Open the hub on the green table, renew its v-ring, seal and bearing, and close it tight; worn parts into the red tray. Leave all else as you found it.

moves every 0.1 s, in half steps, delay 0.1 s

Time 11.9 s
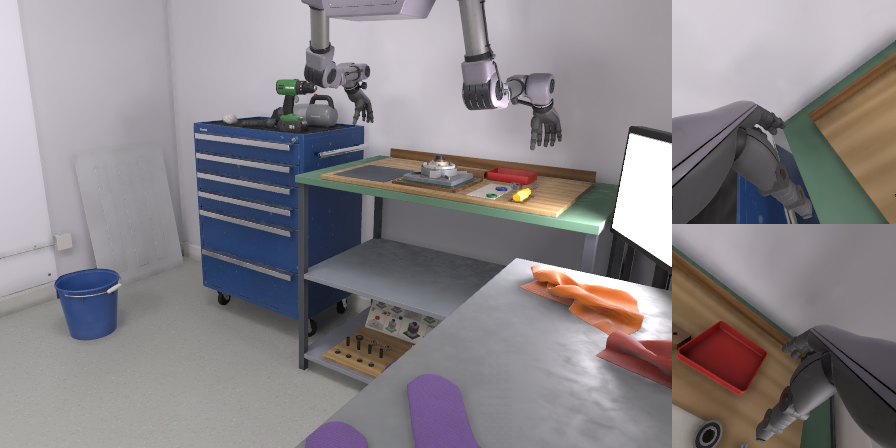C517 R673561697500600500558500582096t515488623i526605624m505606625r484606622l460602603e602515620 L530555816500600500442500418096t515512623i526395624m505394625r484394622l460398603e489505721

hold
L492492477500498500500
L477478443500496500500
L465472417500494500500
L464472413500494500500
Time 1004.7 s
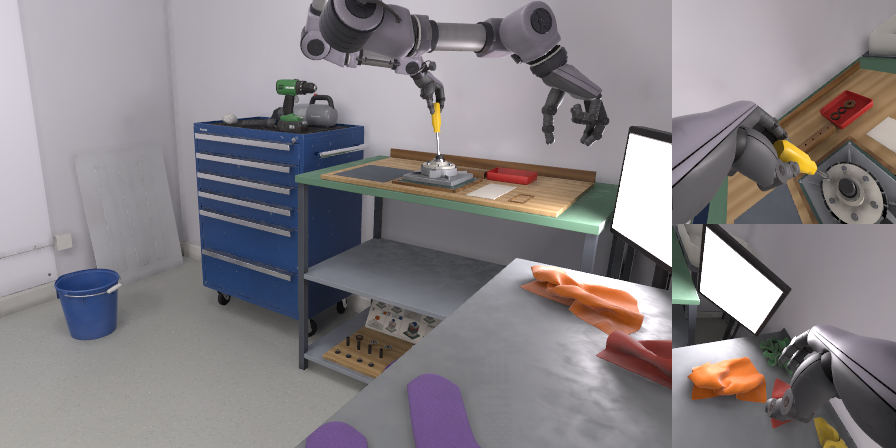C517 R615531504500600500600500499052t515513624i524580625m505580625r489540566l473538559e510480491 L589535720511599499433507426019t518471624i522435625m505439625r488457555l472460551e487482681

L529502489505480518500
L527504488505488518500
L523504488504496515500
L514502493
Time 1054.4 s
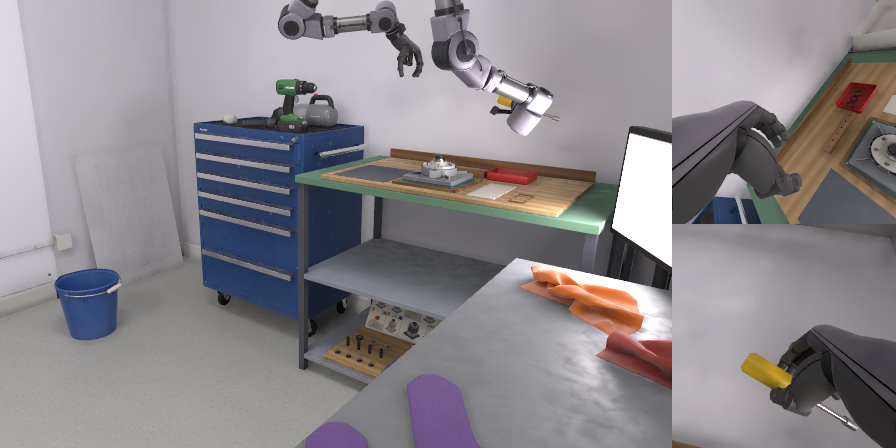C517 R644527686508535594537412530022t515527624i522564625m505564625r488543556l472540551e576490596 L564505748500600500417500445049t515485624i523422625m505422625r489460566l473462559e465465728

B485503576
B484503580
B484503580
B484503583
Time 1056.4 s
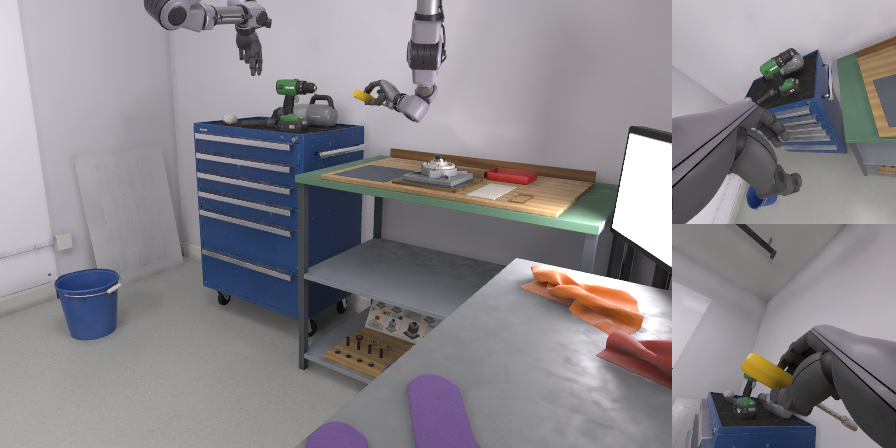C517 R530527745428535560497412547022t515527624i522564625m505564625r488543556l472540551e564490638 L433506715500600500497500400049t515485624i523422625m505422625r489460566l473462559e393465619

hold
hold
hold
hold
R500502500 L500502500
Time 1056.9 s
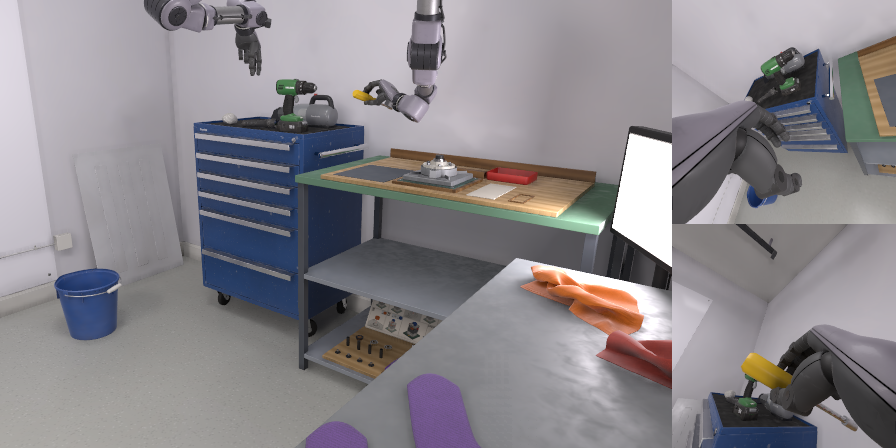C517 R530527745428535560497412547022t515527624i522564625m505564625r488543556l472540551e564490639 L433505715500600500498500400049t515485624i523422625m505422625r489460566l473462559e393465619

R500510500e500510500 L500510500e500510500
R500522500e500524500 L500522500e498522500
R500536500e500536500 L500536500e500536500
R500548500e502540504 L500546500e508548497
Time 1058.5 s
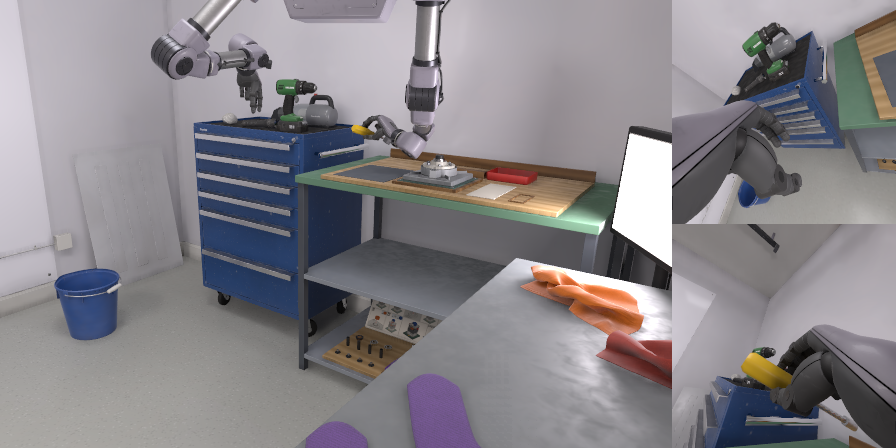C517 R530558745428535560497412547022t515527624i522564625m505564625r488543556l472540551e565519640 L433537715500600500498500400049t515485624i523422625m505422625r489460566l473462559e395496618

hold
hold
hold
R500502500m500481491
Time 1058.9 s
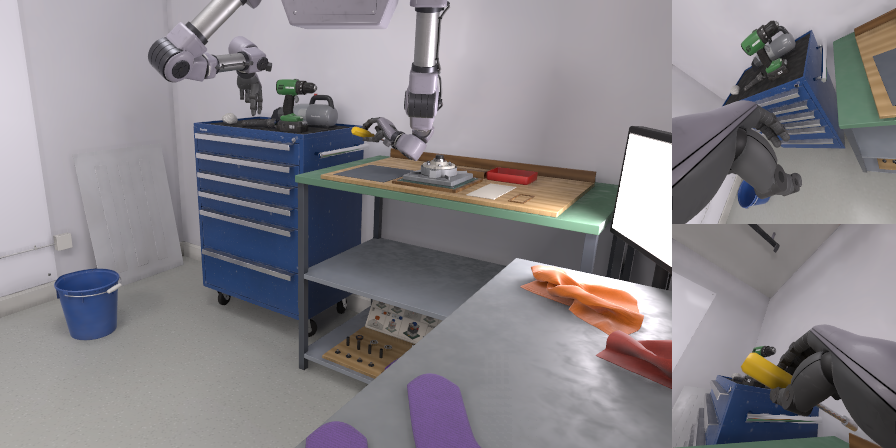C517 R530559745428535560497412547022t515527624i522564625m505564625r488543556l472540551e564523638 L433538715500600500497500400049t515485624i523422625m505422625r489460566l473462559e393498619

hold
R519500487494502494500 L500500500
R551496461481506485500
R578492439471508478500
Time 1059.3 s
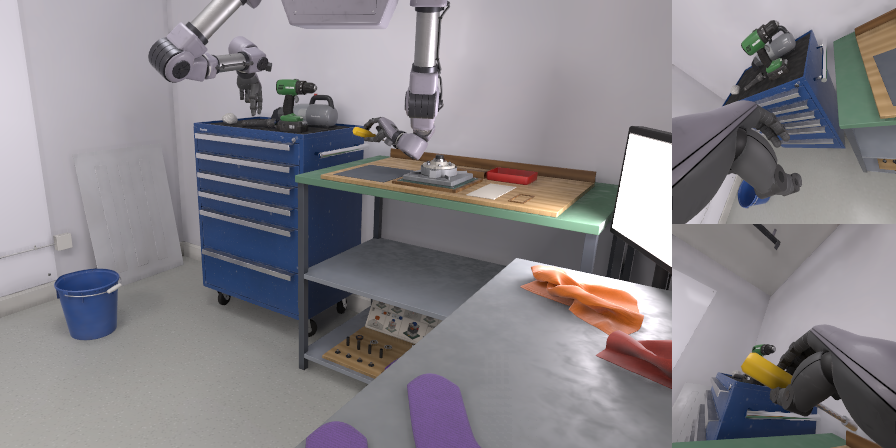C517 R533559743429539559494414550022t515527624i522564625m505564625r488543556l472540551e564523637 L433538715500600500498500400049t515485624i523422625m505422625r489460566l473462559e393498619

R587488434472510476500
R586486438472512474500
R586488436470512474500
R589490434470512474500
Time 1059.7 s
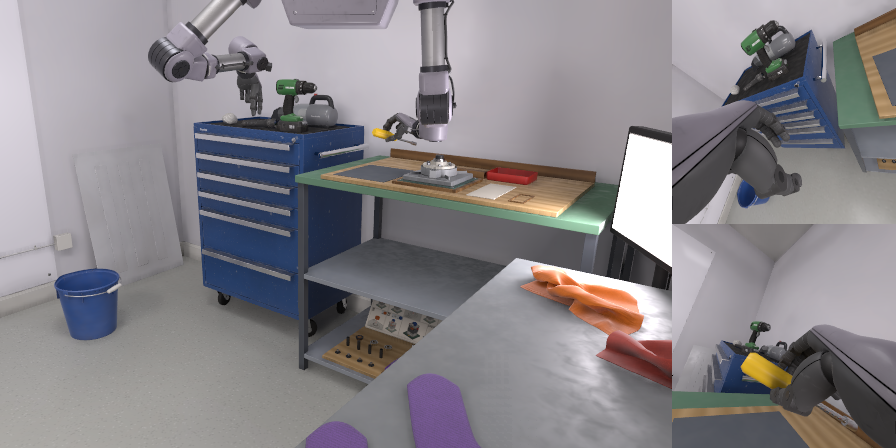C517 R551558729443563553484429568022t515527624i522564625m505564625r488543556l472540551e569525614 L433538715500600500498500400049t515485624i523422625m505422625r489460566l473462559e393498619

R588490436470512474500
R586490436470512474500
R586492436468512474500
R586494438470510474500
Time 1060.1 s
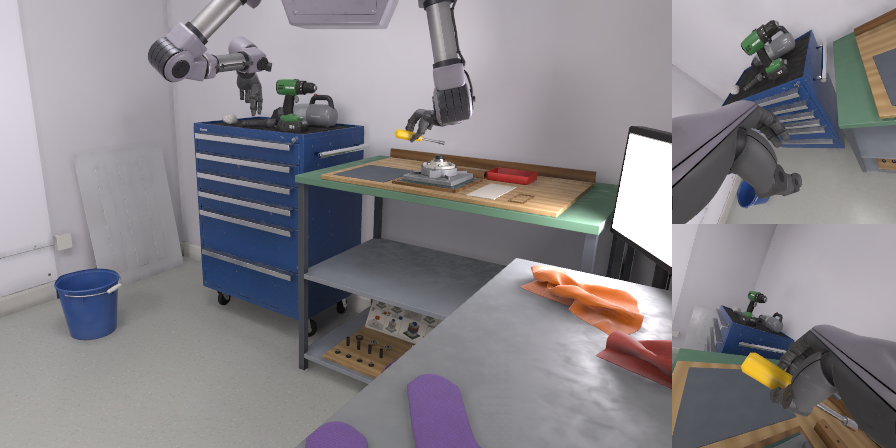C517 R571557714460583540479449584022t515527624i522564625m505564625r488543556l472540551e578522598 L433538715500600500498500400049t515485624i523422625m505422625r489460566l473462559e393498619

R586492440470510474500
R588494436468510472500
R586494438470512474500
R588496436468512474500
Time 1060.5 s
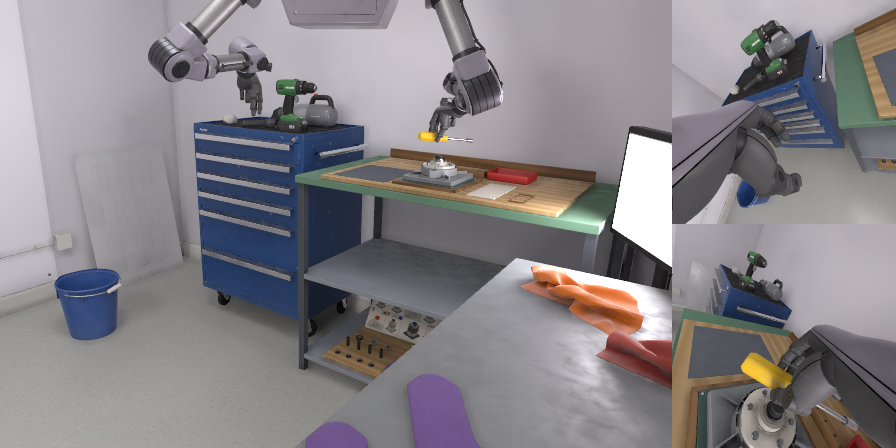C517 R589555700480595522478473594022t515527624i522564625m505564625r488543556l472540551e592514588 L433538715500600500498500400049t515485624i523422625m505422625r489460566l473462559e393498619

R588500436468510472500
R586506436472502474500
R587514432477488480500
R585522431481472487500
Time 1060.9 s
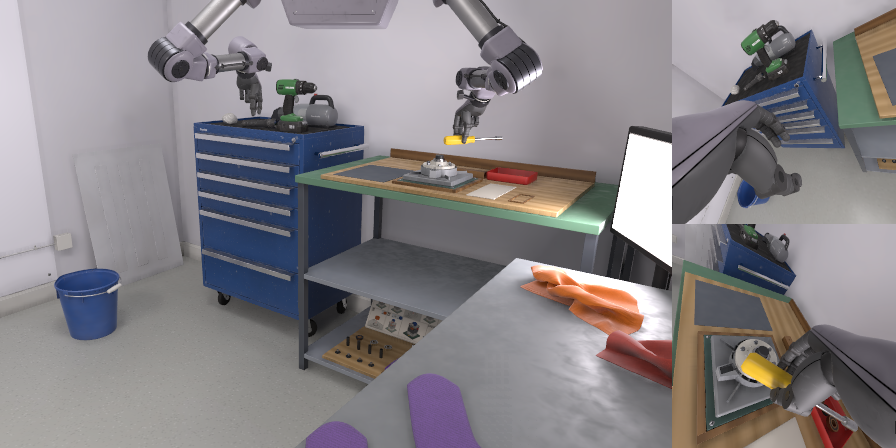C517 R608556686498600503479497598022t515527624i522564625m505564625r488543556l472540551e611500581 L433538715500600500498500400049t515485624i523422625m505422625r489460566l473462559e393498619

R585528429485462491500
R581532431488458493500
R581534429488456495500
R581534431488456495500
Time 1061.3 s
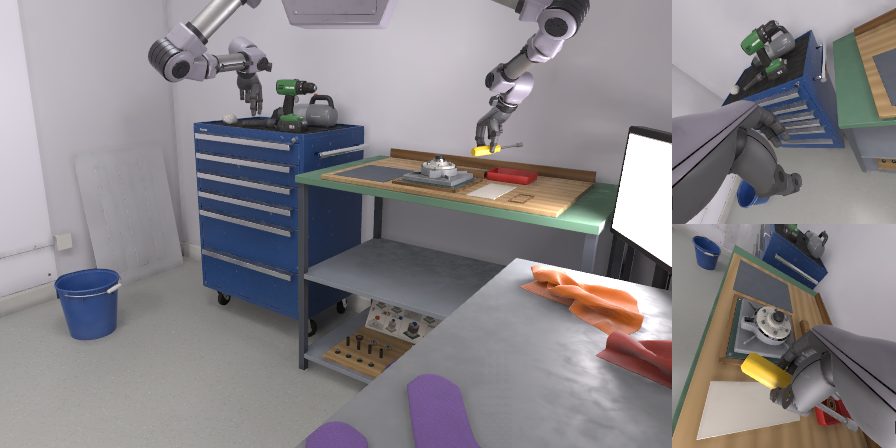C517 R626562670505600493453509588022t515527624i522564625m505564625r488543556l472540551e636469585 L433538715500600500498500400049t515485624i523422625m505422625r489460566l473462559e393498619

R581532433488458493500
R577536431486458493500
R566542438488462495500
R549556451490468497500
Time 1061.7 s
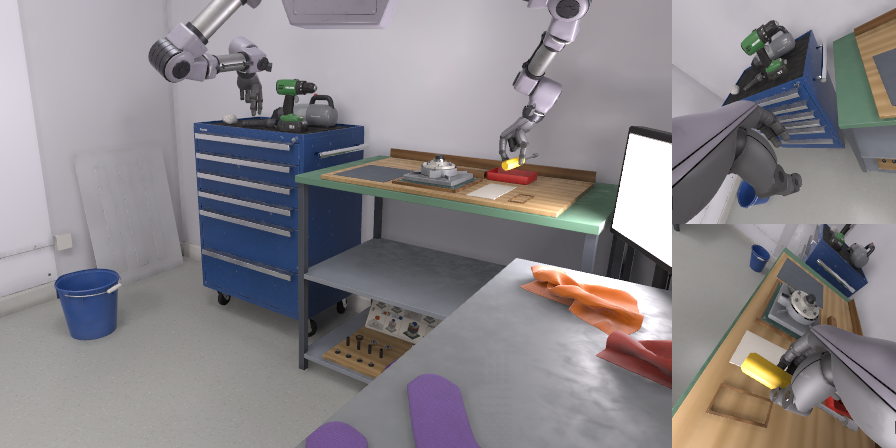C517 R643570656513598487430518569022t515527624i522564625m505564625r488543556l472540551e643458593 L433538715500600500498500400049t515485624i523422625m505422625r489460566l473462559e393498619

R524570474
R505566492
R496536500
hold
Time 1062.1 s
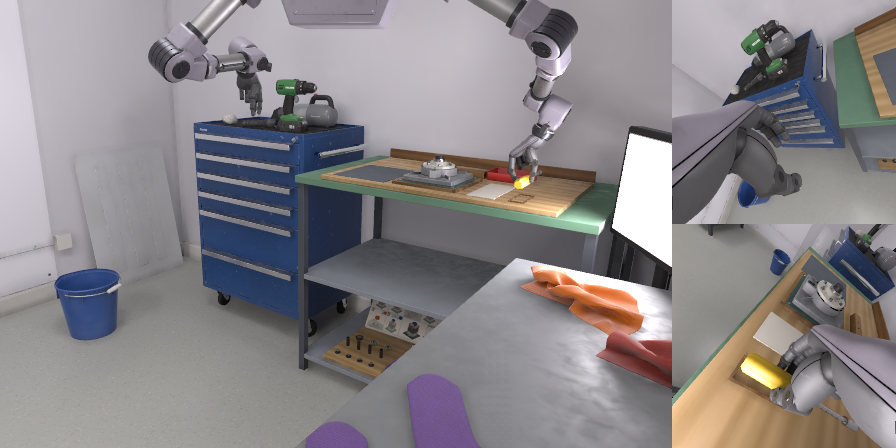C517 R648582651515598486423520561022t515527624i522564625m505564625r488543556l472540551e632480588 L433538715500600500498500400049t515485624i523422625m505422625r489460566l473462559e393498618

hold
hold
hold
hold
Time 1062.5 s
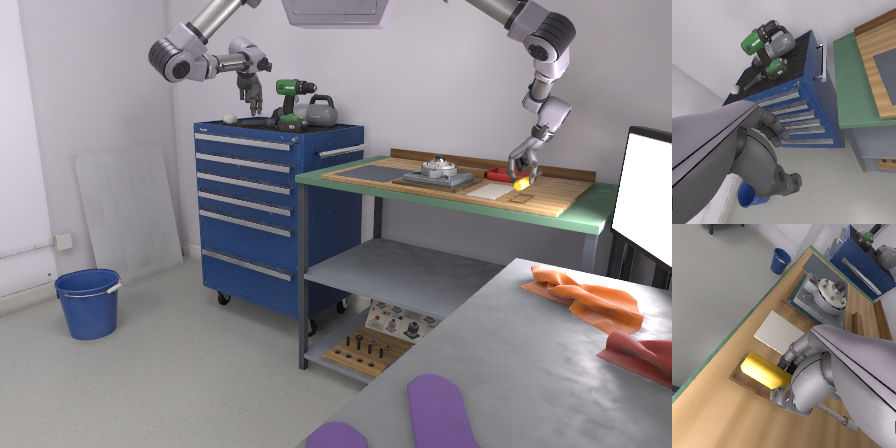C517 R648582651516598486423521560022t515527624i522564625m505564625r488543556l472540551e631482588 L433538715500600500498500400049t515485624i523422625m505422625r489460566l473462559e393498618

R500524502498498502500
R500544504
R496542506
R500526502
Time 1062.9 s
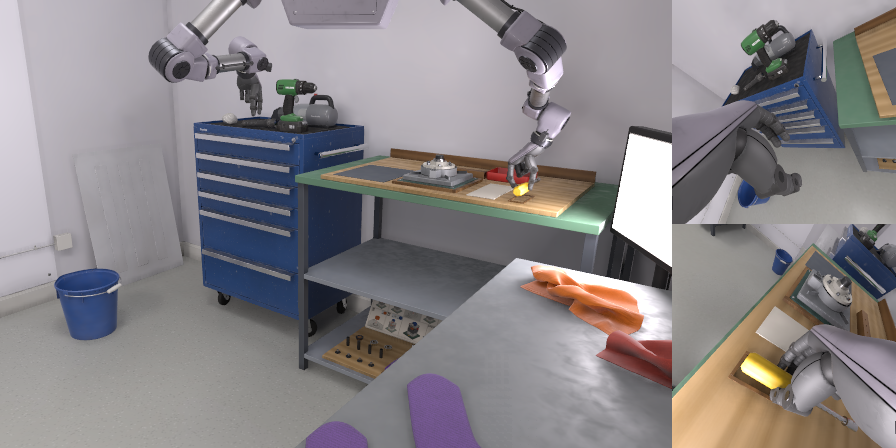C517 R648588652514598485422520560022t515527624i522564625m505564625r488543556l472540551e627489590 L433538715500600500498500400049t515485624i523422625m505422625r489460566l473462559e393498618

R502516500
R500514500
hold
R500504500m500482493
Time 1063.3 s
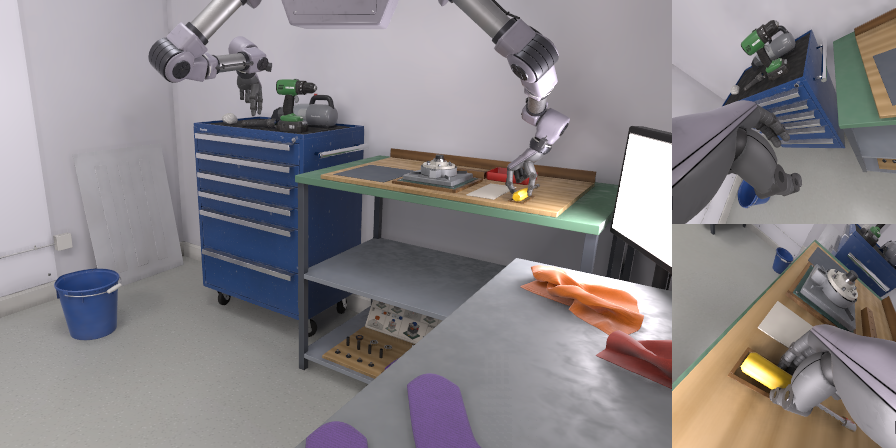C517 R648592652515598485422521560022t515527624i522563625m505564625r488543556l472540551e624494592 L433538715500600500498500400049t515485624i523422625m505422625r489460566l473462559e393498618

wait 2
Rt502521494i499490497m500491497
R498504500498500500500t499500500i500499500m500500499
Rt500499500i500501500m500501500
hold
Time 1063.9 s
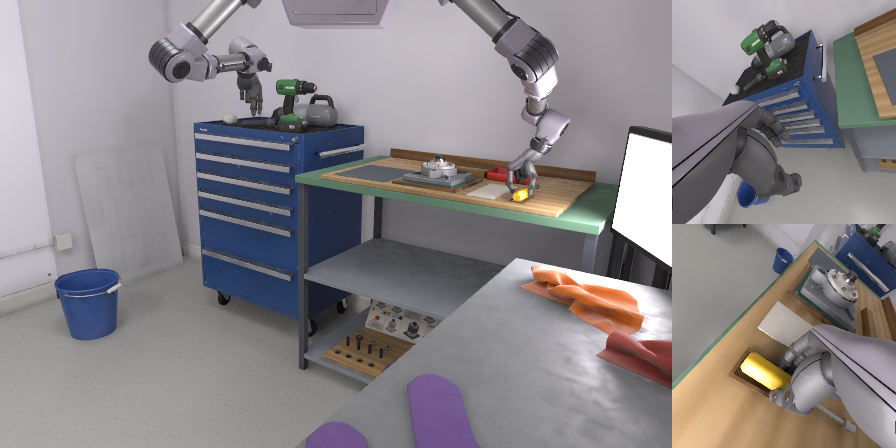C517 R648592652515598485422521559024t515525625i522563625m505563625r488543556l472540551e624494593 L433538715500600500498500400049t515485624i523422625m505422625r489460566l473462559e393498618

R500502500500500500500i500503500m500502500
Rt500502499m500503500
R498502500t500498499i501507501m500507501
Rt500495499i501512501m500512501r500498504l500499504
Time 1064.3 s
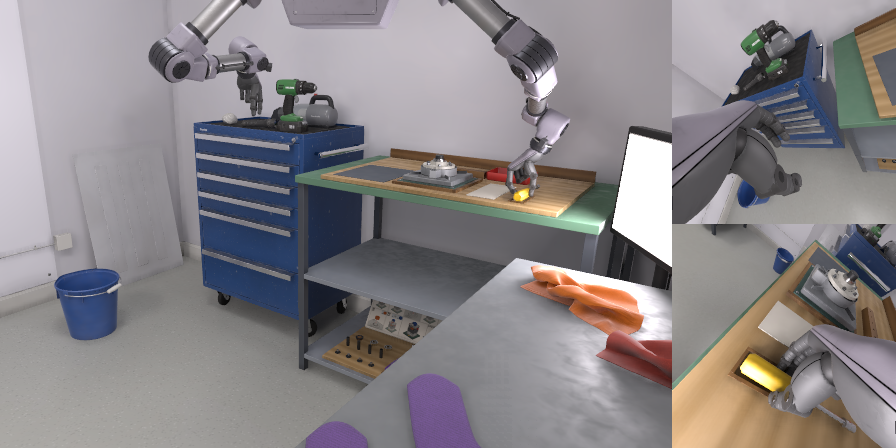C517 R648592652515598485422521559026t515523624i522564624m505564624r488543556l472540551e624494593 L433538715500600500498500400049t515485624i523422625m505422625r489460566l473462559e393498618

Rt500491500i502518501m500517502r500497506
Rt500494500i502520500m500518501r500497507l500499505
Rt500498501i502520501m500517502r500499506l500499504
Ri502519501m500515502l500499504
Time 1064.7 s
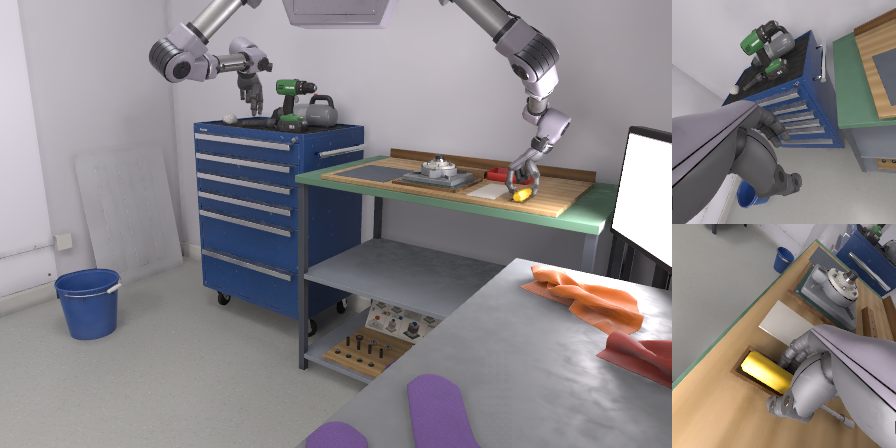C517 R649591651515598484422521559042t515515624i523571624m505573623r489540562l473539555e624494593 L433539715500600500498500400049t515485624i523422625m505422625r489460566l473462559e393498619

Ri502516500m500512502
Ri500502500m500502501
Ri500499501m500499502
Ri500496501m500498502
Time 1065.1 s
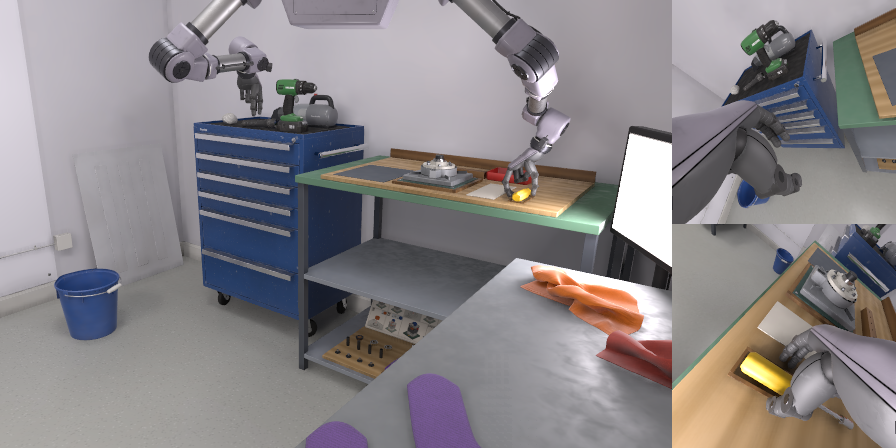C517 R648591652514598485422521559054t515516625i524586625m505584625r489540566l473538559e624494593 L433539715500600500498500400049t515485624i523422625m505422625r489460566l473462559e393498618

Ri500496501m500498502
R502496496i500496501m500499501
R502478496i500496500m500499501
R502452498m500498500
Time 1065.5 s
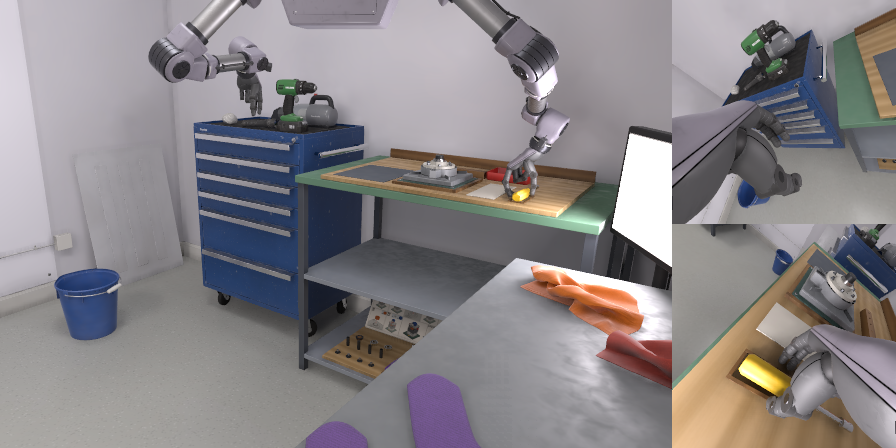C517 R648591652514598485422520559050t515516625i524580626m505580626r489540566l473538559e624493592 L433538715500600500498500400049t515485624i523422625m505422625r489460566l473462559e393498618

R502430500m500498499
R502418500
R502416500
R500436500
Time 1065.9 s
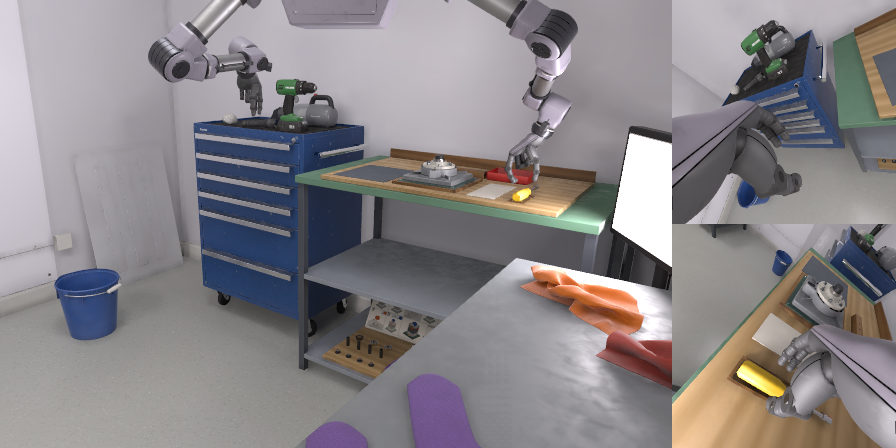C517 R648578652515598485422521559047t515516625i523578626m505578626r489540566l473538559e634477589 L433538715500600500498500400049t515485624i523422625m505422625r489460566l473462559e393498619

R498470500
hold
hold
hold
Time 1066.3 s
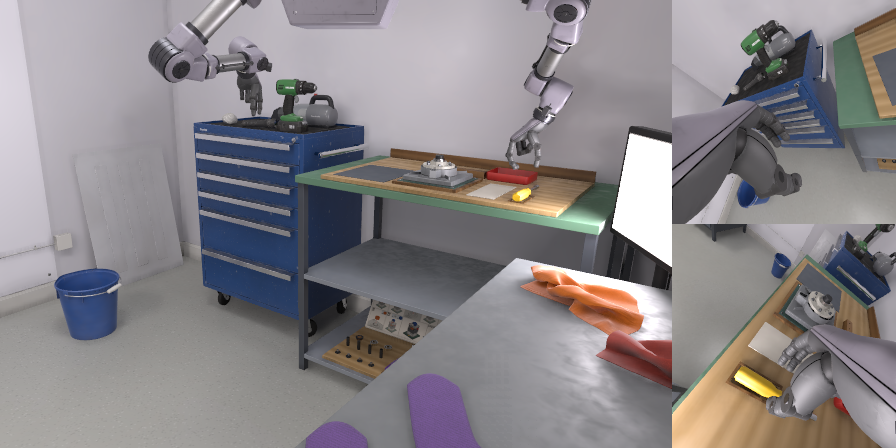C517 R648570652515598485422521559047t515516625i523578626m505578625r489540566l473538559e642460593 L433538715500600500498500400049t515485624i523422625m505422625r489460566l473462559e393498619

R500496500 L500496500
R500488500e500488500 L500486500e500486500
R500472500e498478498 L500472500e504474498
R502458500e500460500 L500460500e502460498
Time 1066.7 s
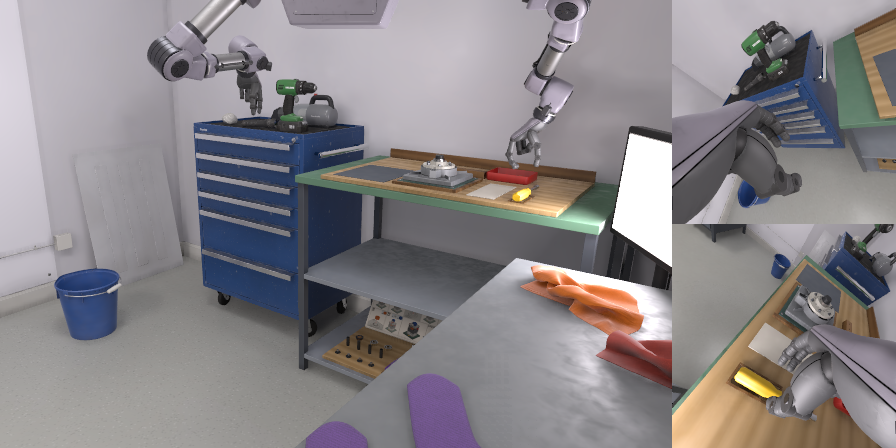C517 R648568652515598485422521559047t515516625i523578626m505578625r489540566l473538559e642458594 L433537715500600500498500400049t515485624i523422625m505422625r489460566l473462559e392497619

R502448500e509434513 L500452500e488448505
R500446500e513424521 L500446500e481442509
R498454500e507442511 L500452500e492450503
R498458498e500456500 L500458500e498458500
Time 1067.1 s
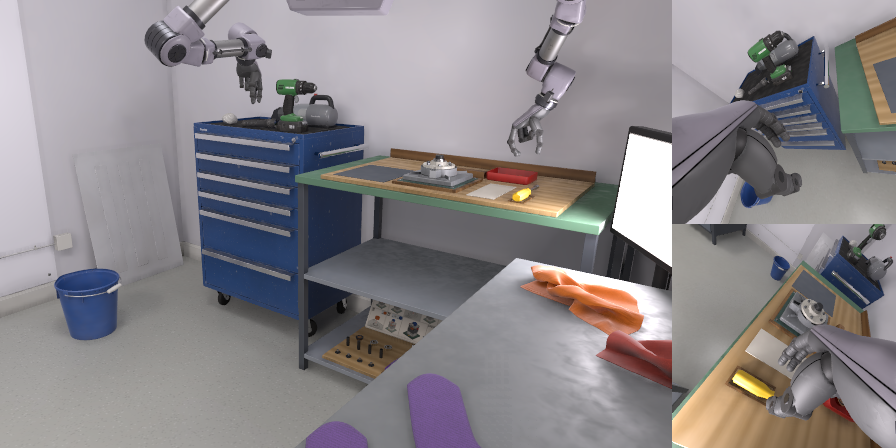C517 R648558652515598485422521559047t515516625i523578626m505578625r489540566l473538559e644446596 L433527715500600500498500400049t515485624i523422625m505422625r489460566l473462559e391486620

R500460500e498464496 L500460500e504460498
R500460500e498466496 L500462500e504462498
R500460500e498462498 L500460500e502460498
R500456500e502454502 L500456500e498456500
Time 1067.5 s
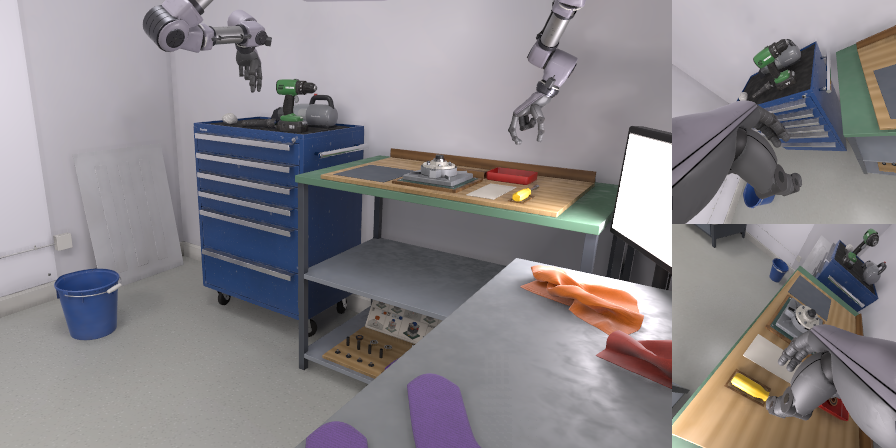C517 R648549652515598485422521559047t515516625i523578626m505578625r489540566l473538559e644437596 L433518715500600500498500400049t515485624i523422625m505422625r489460566l473462559e391477620

R500458500e498462498 L500458500e502460498
R500462500e495474490 L500464500e508464495
R500470500e485494479 L500470500e519472491
R500484500e489502485 L500484500e514486493
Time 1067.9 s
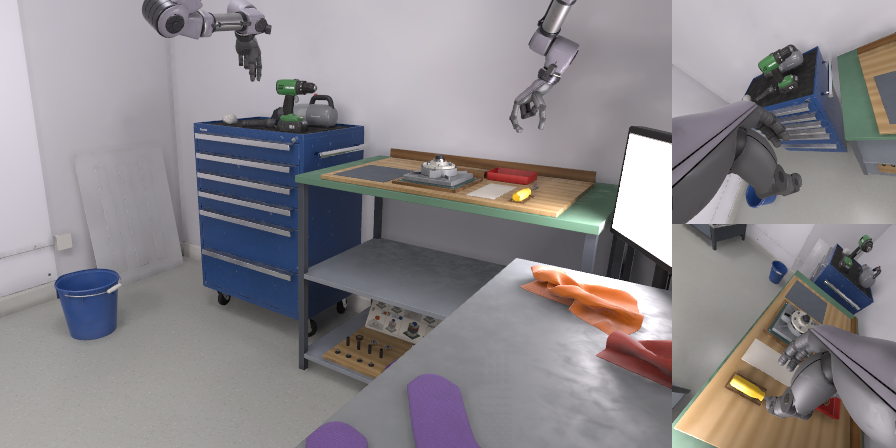C517 R648540652515598485422521559047t515516625i523578626m505578625r489540566l473538559e643429595 L433509715500600500498500400049t515485624i523422625m505422625r489460566l473462559e391468619

hold
hold
hold
hold
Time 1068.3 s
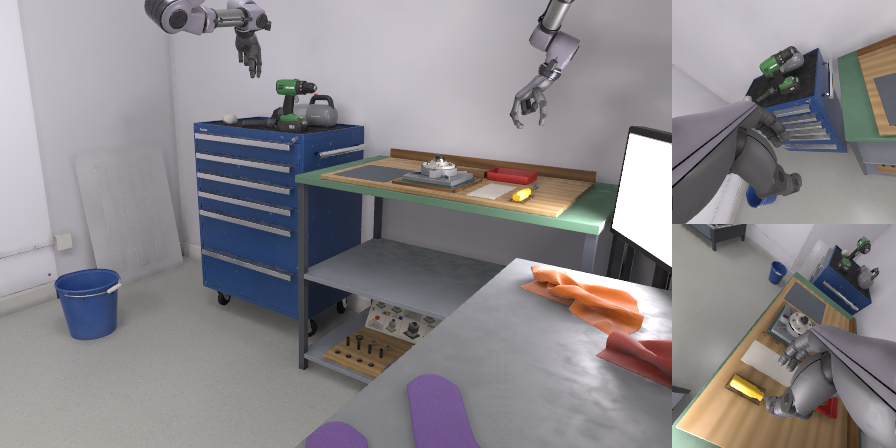C517 R648538652515598485422521559047t515516625i523578626m505578625r489540566l473538559e642429593 L433507715500600500498500400049t515485624i523422625m505422625r489460566l473462559e393467618

hold
hold
hold
hold
